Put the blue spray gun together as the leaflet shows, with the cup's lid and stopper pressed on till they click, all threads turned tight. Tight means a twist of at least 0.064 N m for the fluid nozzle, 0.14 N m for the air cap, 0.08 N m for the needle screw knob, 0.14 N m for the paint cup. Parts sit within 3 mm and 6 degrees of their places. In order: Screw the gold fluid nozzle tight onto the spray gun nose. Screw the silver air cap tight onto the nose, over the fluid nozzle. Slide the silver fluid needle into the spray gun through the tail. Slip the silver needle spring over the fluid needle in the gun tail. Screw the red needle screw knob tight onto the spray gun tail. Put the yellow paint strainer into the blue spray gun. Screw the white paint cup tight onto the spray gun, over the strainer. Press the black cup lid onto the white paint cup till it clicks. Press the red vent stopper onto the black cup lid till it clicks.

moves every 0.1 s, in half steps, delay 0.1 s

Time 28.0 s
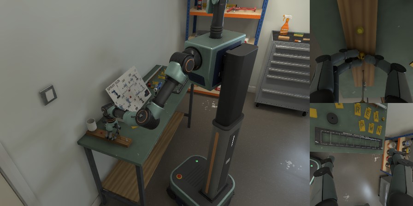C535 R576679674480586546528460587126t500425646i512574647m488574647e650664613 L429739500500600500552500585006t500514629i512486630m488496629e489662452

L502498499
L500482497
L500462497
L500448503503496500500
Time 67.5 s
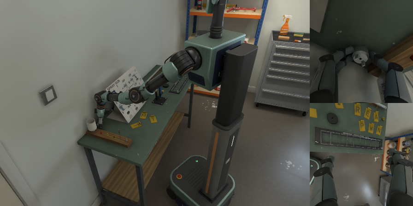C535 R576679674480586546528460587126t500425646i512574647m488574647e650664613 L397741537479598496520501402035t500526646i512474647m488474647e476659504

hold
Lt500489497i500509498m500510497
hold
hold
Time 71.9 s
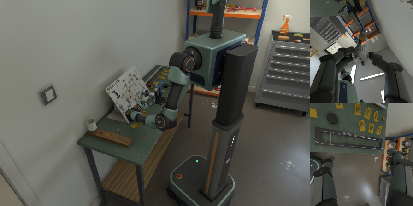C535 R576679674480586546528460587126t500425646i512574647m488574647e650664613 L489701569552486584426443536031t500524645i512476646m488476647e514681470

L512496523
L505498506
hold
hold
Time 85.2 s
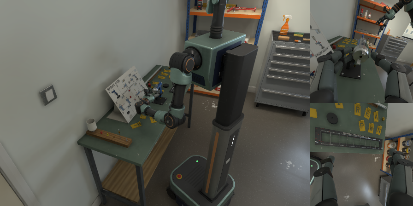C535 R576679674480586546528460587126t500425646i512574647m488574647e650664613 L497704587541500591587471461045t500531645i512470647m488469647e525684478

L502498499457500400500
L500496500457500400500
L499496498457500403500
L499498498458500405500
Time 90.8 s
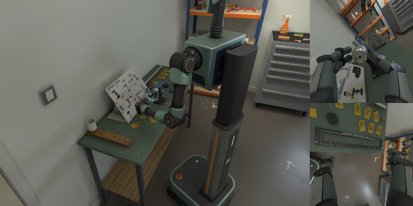C535 R576679674480586546528460587126t500425646i512574647m488574647e650664613 L496705588541500591572562468044t500531645i512470647m488470647e526685478

L503498498457500400500
L502496499457500403500
L500496497458500402500
L500496497458500402500
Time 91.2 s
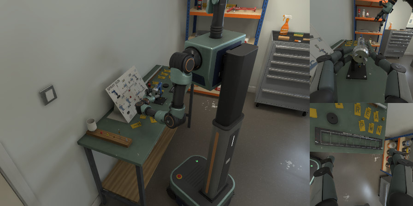C535 R576679674480586546528460587126t500425646i512574647m488574647e650664613 L497705588541500591591490460044t500531645i512470647m488470647e526685478

L500498497457500400500
L499498498457500403500
L499498498457500400500
L499496498459500403500
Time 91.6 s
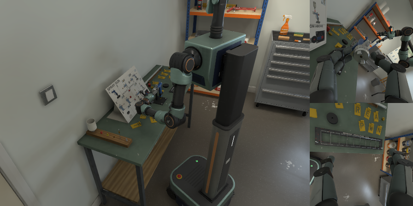C535 R576679674480586546528460587126t500425646i512574647m488574647e650664613 L497704588541500591558422475044t500531645i512470647m488470647e526685478

L499496498458500405500
L499496498458500405500
L499498498457500400500t500495500i500507500m500506500
L499500498457500400500i500510500
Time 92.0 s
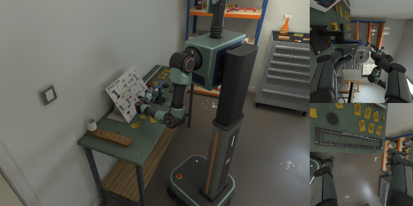C535 R576679674480586546528460587126t500425646i512574647m488574647e650664613 L496704588541500591493400503044t500531645i512470647m488470647e525684478

L500498500458500402500i500505500
L500498500458500402500t500496500i500505500m500506500
L499498498465500421500t500496499i500503499m500503499
L500498497481500457500t500487496i500510497m500510497
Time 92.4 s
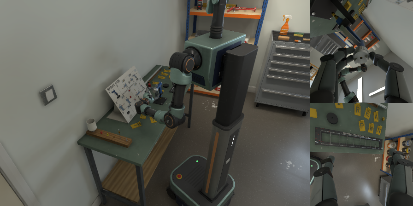C535 R576679674480586546528460587126t500425646i512574647m488574647e650664613 L496704588541500591432434530033t500526645i512477647m488476647e525685478

L500498497t500478492i500516494m500517494
Lt500476490i500519493m500519493
Lt500475490i500520493m500520493
L500498497509500519500
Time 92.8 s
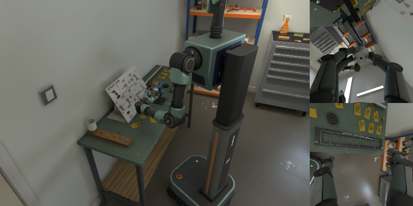C535 R576679674480586546528460587126t500425646i512574647m488574647e650664613 L496704588540500591425443533029t500524645i512478646m488477646e525685478

L502498496523500555500
L502498496537500585500
L502498496543500597500
L502498496543500600500
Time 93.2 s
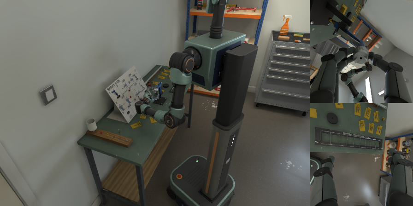C535 R576679674480586546528460587126t500425646i512574647m488574647e650664613 L496704588540500591456412519029t500524645i512479646m488478646e525685478

L504500495542500598500
L504500495543500600500
L504500495542502595500
L504502495542502598500
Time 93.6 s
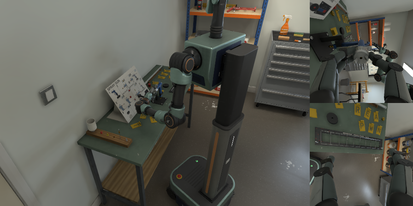C535 R576679674480586546528460587126t500425646i512574647m488574647e650664613 L496704588540500592525404489029t500524645i512479646m488478646e526685478

L504502495543500597500
L504502495543500600500
L504504495543500600500
L504504495543500600500
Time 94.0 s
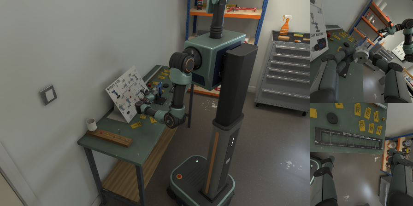C535 R576679674480586546528460587126t500425646i512574647m488574647e650664613 L496704588541500591579449465029t500524645i512478646m488478646e526685478

L502504496542500598500
L502504496542500598500
L502506496542500598500
L499506496542500598500
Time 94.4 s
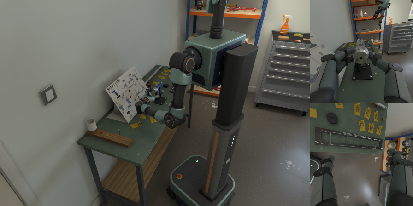C535 R576679674480586546528460587126t500425646i512574647m488574647e650664613 L497704588540500591589524461029t500524645i512478646m488478646e526685478

L499506496542500598500
L499504496541500597500
L498504497541500597500
L498504497542500598500
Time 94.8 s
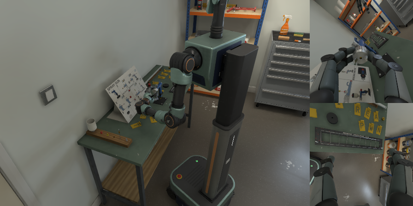C535 R576679674480586546528460587126t500425646i512574647m488574647e650665613 L497704588540500591548585479029t500523645i512478646m488477646e526685479

L498504497542500598500
L498502497543500600500
L498502497542500598500
L498502497542500598500
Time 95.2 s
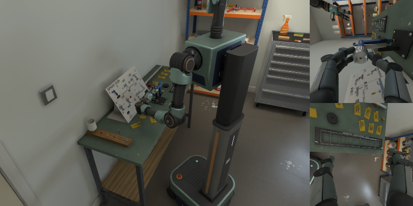C535 R576679674480586546528460587126t500425646i512574647m488574647e650665613 L496705588541499591481598509029t500523645i512478646m488477646e525685479

L498500497543500600500
L504504495534500581500t500477491i500525491m500517494
L509508491518500549500t500478491i500528490m500514495
Lt500478491i500525492m500514494
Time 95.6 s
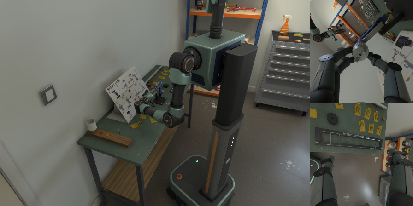C535 R575679674480586546528460587126t500425646i512574647m488574647e650664613 L495703589540498591430564532026t500521644i512474647m488483645e524684479

L509512491t500479491m500513494
Lt500480492i500523493m500513495
R503504490498498501500t500507500i500493500m500493500 L505510494t500488496i500513497m500507498
R506516471494492499500t500512500i500488500m500488500 L503504498501500502500t500499500i500501500m500501500
R512530449490486497500t500511500i500489500m500489500 L502500499t500501500i500499500m500499500
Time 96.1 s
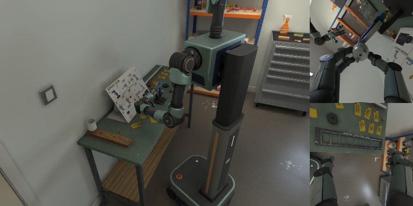C535 R576680674479586546527460587126t500427646i512572647m488572647e651664613 L495703589540499592428562532026t500521644i512474647m488483646e525685479

R515540432488482497500t500509499i500490499m500490499 L502498499t500503500i500498500m500498500
R516546424486480498500t500507500i500489500m500489500 Lt500503500i500497500m500497500
R515546425487480499500t500506500i500489500m500489500 Lt500507500i500494499m500490500
R512538435488482501500t500506500i500488500m500488500 L497498490t500507500i500497499m500488500
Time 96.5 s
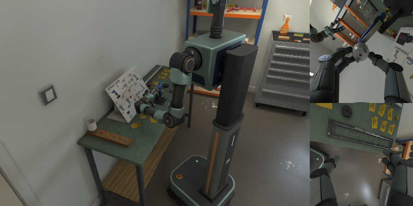C535 R578688661476590536516467593100t500440646i512557647m488557647e660662609 L495703589540499592428561533032t500525645i512471647m488480646e524685479

R510528446488486501500t500507500i500489500m500489500 L489498471i500500499m500491500
R506516464491490501500t500507500i500489500m500489500 L480500455499500498500
R501506482t500508500i500488500m500488500 L477500448
Rt500508500i500488500m500488500 L478504449493500507500
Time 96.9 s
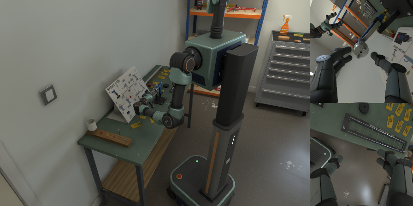C535 R580695650472592527506474596079t500448646i512544647m488544647e669657606 L493703584540499592428561532045t500531645i512469646m488470646e522684475

Rt500509500i500488500m500488500 L479512451481504521500
R502498499t500509500i500488500m500488500 L477516455469506535500
Rt500509500i500488500m500488500 L476516460463508544500
Rt500512500i500494500m500494500 L472510468462506550500
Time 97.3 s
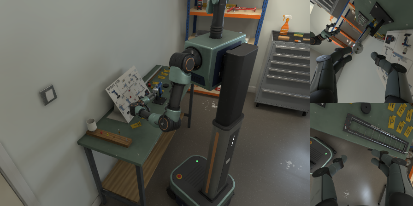C535 R580695649472592526506474596055t500458646i512530647m488530647e669657606 L488706574541517590420555527045t500532645i512469646m488469646e516680464

Rt500512500i500494500m500494500 L464504471461504555500
Rt500512500i500497500m500497500 L457494472462504557500
Rt500503499i500496499m500496499 L451482474465502557500
Rt500513496i500489497m500489497 L441470474466500559500
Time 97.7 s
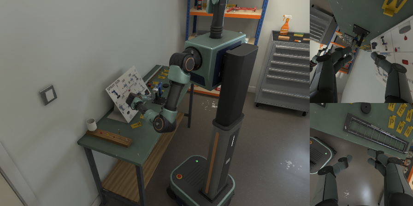C535 R580695649472592526506474596034t500471646i512522647m488522647e669657606 L481708568531554578406527519045t500532645i512469646m488469646e510676458

Rt500503500i500499500m500499500 L436462470466498559500
Rt500512497i500493498m500493498 L430454465465498557500
Rt500499501i500505501m500505501 L428446459461500555500
Rt500499501 L430448452456508549500
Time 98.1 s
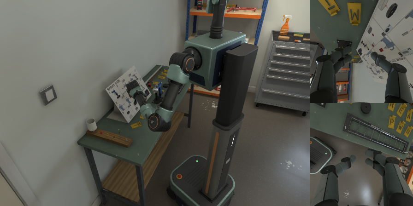C535 R580695649472592526506474596021t500479644i512517646m488517646e669657606 L466701562502578562402489516045t500532645i512469646m488469646e503673457

L435458448454522539500
L430464452455532533500
L419466460463534534500
L416460467473528537500
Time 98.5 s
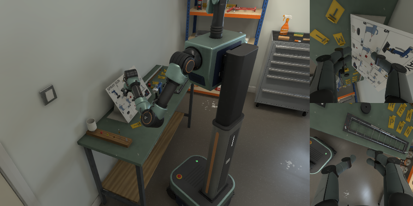C535 R580695649472592526506474596025t500478645i512520646m488520646e669657606 L451692551482591537412468536045t500532645i512469646m488469646e493671464

L423454469481518539500
L440452475488508534500
L458458479490500527500
L475470486494496519500
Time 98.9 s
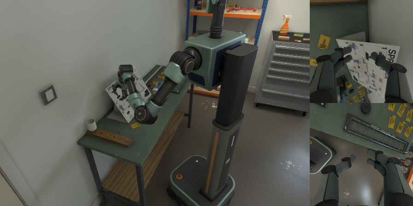C535 R580695649472592526506474596025t500478645i512521646m488521646e669656606 L435683545463589527429454553045t500532645i512469646m488469646e486666464

L490484493
hold
hold
hold
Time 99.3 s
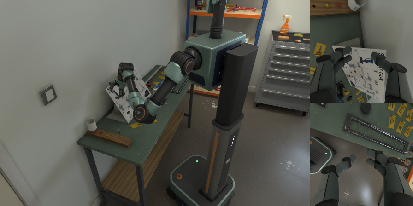C535 R580695649472592526506474596025t500478645i512521646m488521646e669656606 L431679544455586524432450554045t500532645i512469646m488469646e485665464

B499502501
B496508505
B492517512
B487526519
R497492490502500499500 B482536525
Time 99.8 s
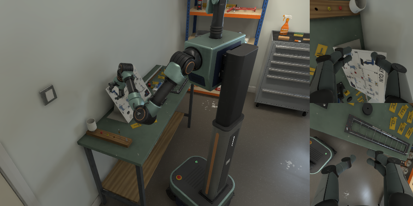C535 R577695647472592525504475597025t500478645i512521646m488521646e667656604 L430679539455586523431450553045t500532645i512469646m488469646e485665460

B477544531
B473550536
B471554539
R503498498 B470557541
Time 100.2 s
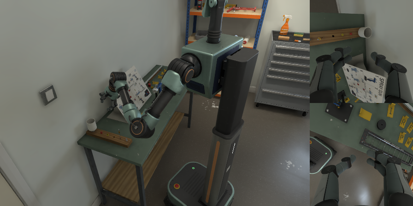C535 R558695626470592523496474597025t500478645i512521646m488521646e652657592 L421680506453586519427450546045t500532645i512469646m488469646e483665432

B467561544
B467561545
B467562545
B468560543
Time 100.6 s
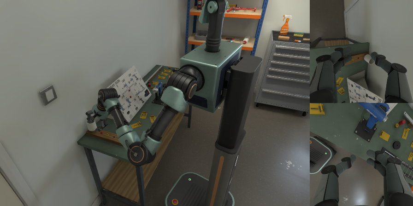C535 R536695594467593519484474595025t500478645i512521646m488521646e633657573 L415680458451586513422450537045t500532645i512469646m488469646e485665393

B470555539
B473551537
B476545533
B480537528
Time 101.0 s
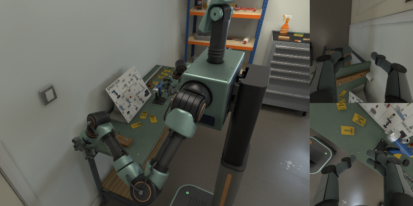C535 R518694561465592516473474593025t500478645i512521646m488521646e617657552 L414680411450586508418450527045t500532645i512469646m488469646e492665356

B485529521
B490521515
B495511507
hold
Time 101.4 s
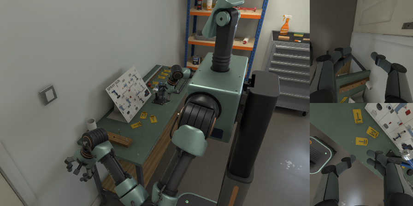C535 R510694542464592514466474590025t500478645i512521646m488521646e609657539 L416680386449586505416450522045t500532645i512469646m488469646e498665336

hold
hold
hold
hold
